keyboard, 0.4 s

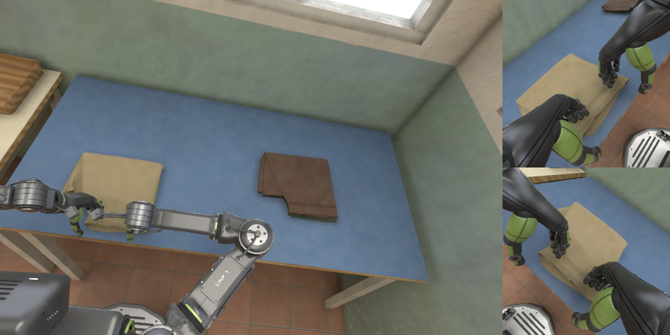R -209 932 377, -15 95 -26, -16 24 96, 56, tips 15 12 125, 21 82 125, 4 84 125, -12 83 121, -27 82 111. L -333 934 387, 10 95 -29, -43 -22 -87, 60, tips 15 -9 125, 21 -84 126, 4 -84 125, -13 -84 122, -27 -86 109. Base. Camera 983, 15 81 57, 98 -18 0

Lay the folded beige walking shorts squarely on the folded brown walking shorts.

R> r18 w32 i2 e1 l1 z2 thumb 0 -2 0 index 0 1 0 middle 0 -1 0 ring 0 1 0 little -1 1 0 L> a7 r18 w31 i2 q3 j1 x2 ring 0 -2 0 little 0 -2 0
